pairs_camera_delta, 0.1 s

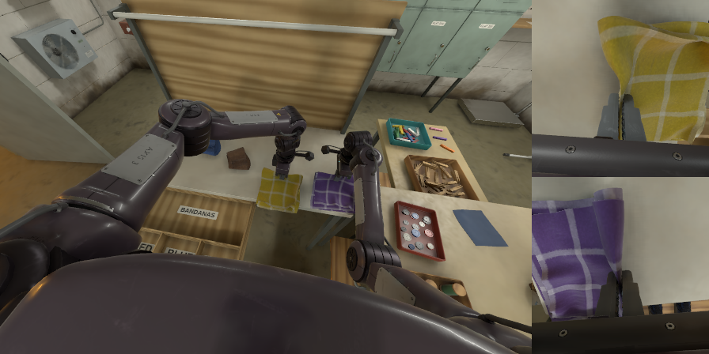R 299 1 747, 0 55 83, 21 -81 54, 4. L 70 -4 753, 0 56 83, -23 81 -54, 4. Base. Head 12 56. Camera 1478, 0 -55 -83

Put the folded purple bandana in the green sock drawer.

R: position x=-2 y=-6 z=-18 rotation rx=+1.5 ry=+0.4 rz=-0.3 grip=+1 | L: position x=+0 y=-6 z=-18 rotation rx=+2.0 ry=+0.4 rz=-0.3 grip=+1 | base forward=+0 left=+0 turn_left=+0.0
